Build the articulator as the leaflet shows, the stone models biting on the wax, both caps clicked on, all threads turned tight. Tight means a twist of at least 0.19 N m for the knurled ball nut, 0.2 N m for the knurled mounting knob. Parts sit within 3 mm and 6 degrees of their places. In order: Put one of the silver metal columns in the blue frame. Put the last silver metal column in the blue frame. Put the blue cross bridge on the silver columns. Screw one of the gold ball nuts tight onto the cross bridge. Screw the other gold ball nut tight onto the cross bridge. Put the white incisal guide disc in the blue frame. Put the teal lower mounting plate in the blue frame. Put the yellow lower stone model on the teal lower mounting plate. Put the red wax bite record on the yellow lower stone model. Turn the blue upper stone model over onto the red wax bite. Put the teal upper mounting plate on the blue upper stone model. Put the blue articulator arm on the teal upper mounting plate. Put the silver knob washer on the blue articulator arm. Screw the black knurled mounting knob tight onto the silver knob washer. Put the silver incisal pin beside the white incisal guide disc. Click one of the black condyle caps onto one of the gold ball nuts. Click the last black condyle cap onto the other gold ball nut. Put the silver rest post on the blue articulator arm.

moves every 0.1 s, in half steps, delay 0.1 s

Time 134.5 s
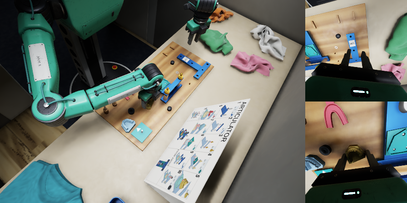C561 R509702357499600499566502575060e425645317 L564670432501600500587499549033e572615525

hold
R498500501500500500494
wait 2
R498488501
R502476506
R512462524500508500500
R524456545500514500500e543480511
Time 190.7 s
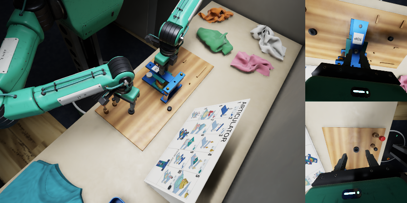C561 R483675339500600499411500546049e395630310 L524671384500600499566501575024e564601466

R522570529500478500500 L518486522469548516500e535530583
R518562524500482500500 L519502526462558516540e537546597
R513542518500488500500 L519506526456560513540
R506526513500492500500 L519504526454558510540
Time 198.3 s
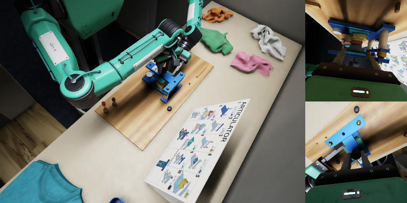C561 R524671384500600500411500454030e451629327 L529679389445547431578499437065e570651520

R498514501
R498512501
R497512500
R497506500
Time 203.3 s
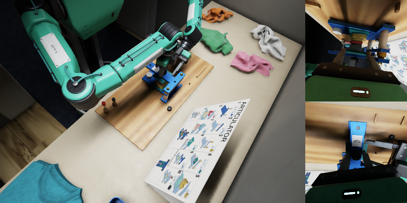C561 R524675383500600500533500594038e451632327 L529679389445547431578499437065e570651520

R498500501499394498500
R498500501499394498500
R497500500500394500500
R497500500500396500500e500492500
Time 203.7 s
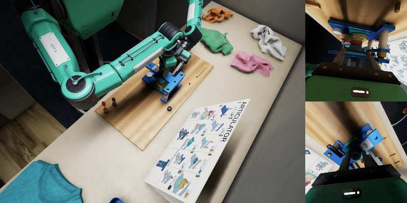C561 R524675384500600500458500591038e451630327 L529679389445546431578499437065e570651520

R497502500499394498500
R497502500499394498500
R498502501500394500500 L498502501
R498500501500394500500
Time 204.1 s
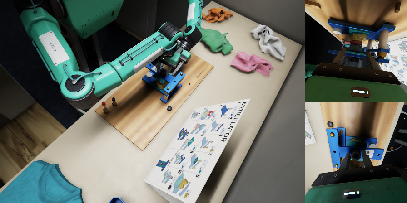C561 R524675383500600500406500534038e451629327 L529679389445546431578499437065e570650520

R498500501499394498500e503488500
R497500500499394498500
R497500500499394498500
R498500501500394500500
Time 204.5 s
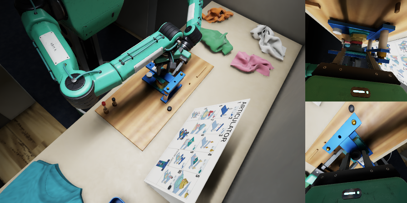C561 R524674383500600500410500457038e451628327 L529679389444546431578499437065e570652520

R498502501500396500500e500494500
R498502501500396500500
R497500500499394498500
R497502500499394498500
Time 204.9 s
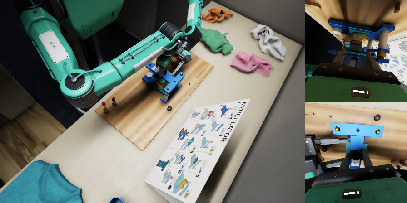C561 R524675384499600500466500406038e451627327 L529679389445546431578499437065e570651520

R497500500500402500500
R498502501500438500500
hold
R498502501500496500500
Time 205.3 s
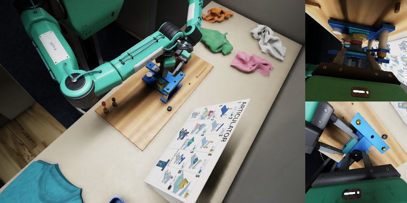C561 R524675384500600500523500403038e451628327 L529679389444546431578499437065e570651520

R497500500500500500462e499490498
Re499490498
hold
hold
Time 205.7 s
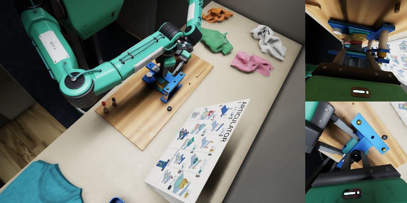C561 R524675384500600500523500403030e451627327 L529679389444546431578499437065e570651520

R498500501500502500500
R498500501500516500500
R498502501500536500500
R497502500500566500500
R497502500500594500500
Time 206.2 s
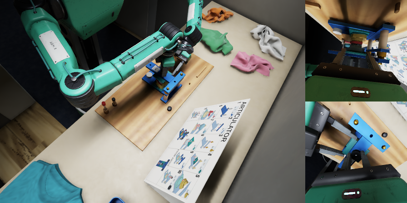C561 R524675384500600500510500401030e451627327 L529679389444546431577499437065e570651520

R497502500500610500500
R497502500500610500500e500500500
R497502500500610500500
R497502500500610500500
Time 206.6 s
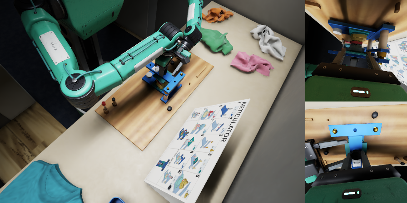C561 R524675384500600500439500421030e451628327 L529679389444546431577499437065e570651520

R497502500500610500500
R497502500500612500500e500502500
R497502500502612499500
R497502500502610499500
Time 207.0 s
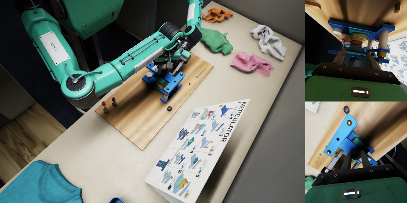C561 R524675384500600500400500491030e451629327 L529679389444546431577499437065e570651520

R497502500500610500500
R497502500500610500500e500500500
R497500500500610500500
R496500498500610500500
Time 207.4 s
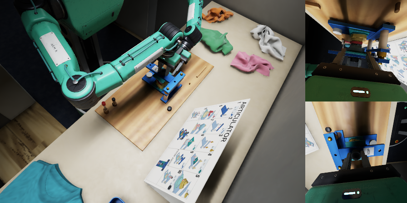C561 R524675384500600500425500567030e451630327 L529679389444546431577499437065e570651520

R496500498500612500500
R496500501500612500500e500502500
R496500501500610500500
R496500501500610500500
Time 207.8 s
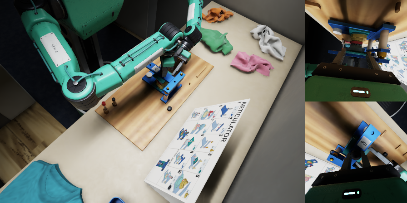C561 R524675383500600500499500600030e451631327 L529679389444546431577499437065e570651520

R496500501502612499500e501502502
R496500501502612499500
R496500501502610499500
R498500501500612500500
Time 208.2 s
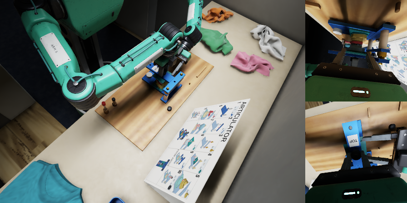C561 R524675383500600500572500569030e451632327 L529679389444546431577499436065e570651520

R498500501500610500500e500502500
R497500503502610499500
R496500501502612499500
R498500501502602499500
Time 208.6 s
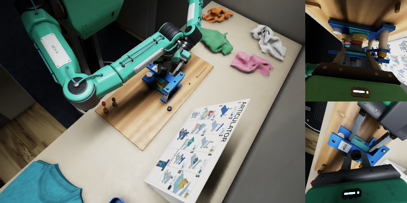C561 R524675383499600500600501504030e451633328 L529679389444546431577499437065e570651520

R498500501500564500500
hold
hold
hold
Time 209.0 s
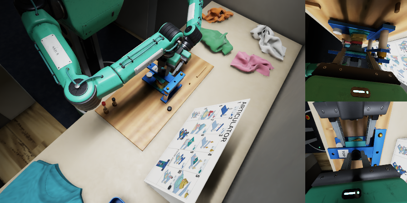C561 R524675383499600500585500447030e451635328 L529679389444546431577499437065e570651520

R498500501502500499510
R498500501502500499508
hold
hold
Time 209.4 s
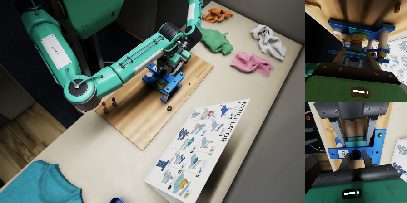C561 R524675384500600500585500447038e451635328 L529679389444546431577499437065e570651520

R497502500499478498500
R497500500499436498500e503486500
R497500500500406500500
R497502500500396500500
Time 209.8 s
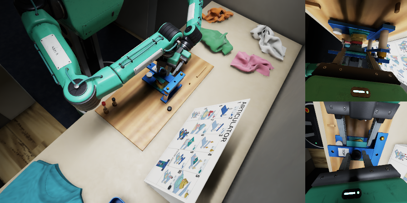C561 R524675384500600500594500466038e451634328 L529679389444546431577499437065e570651520

R497502500500396500500
R498500501499394498500
R498500501499394498500e504488502
R497502500499394498500
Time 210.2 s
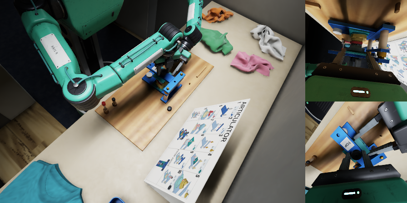C561 R524675384500600500594500533038e451633328 L529679389444546431577499437065e570651520

R497500500500394500500
R497502500498394501500
R498502501500394500500e504488502
R498502501500394500500
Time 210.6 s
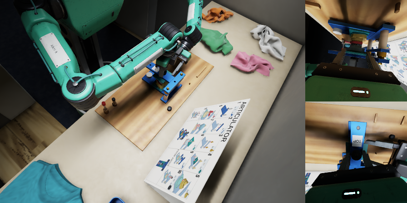C561 R524675383500600500534500594038e451632327 L529679389444546431577499437065e570651520

R497500500499396498500
R497500500499394498500
R498500501500394500500
R498500501500394500500e504490502
